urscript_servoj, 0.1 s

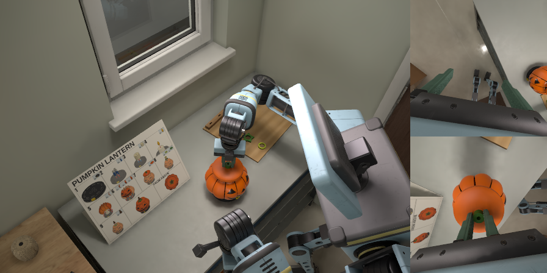R joints 122 53 -76 118 -83 102 -16, 451 -241 180, 1 0 -100, -99 14 -1, 23. L joints 152 37 -95 96 -65 101 -119, 494 179 307, 0 0 -100, 0 -100 0, 110. Torso joints 335. Base. Camera 574 527 1262, -3 -64 -77, -100 5 -1
servoj([2.1374, 0.9287, -1.3196, 2.0619, -1.4537, 1.7887, -0.2798]) # right
rq_move(202) # right
servoj([2.6498, 0.6418, -1.6495, 1.6770, -1.1288, 1.7567, -2.0806]) # left
rq_move(0) # left
set_torso([0.335])
set_base([0.000, 0.000, 0.0000])

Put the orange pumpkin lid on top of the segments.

servoj([2.1193, 0.9329, -1.3263, 2.0709, -1.4746, 1.7740, -0.2790]) # right
rq_move(254) # right
set_base([0.000, 0.000, 0.0002])
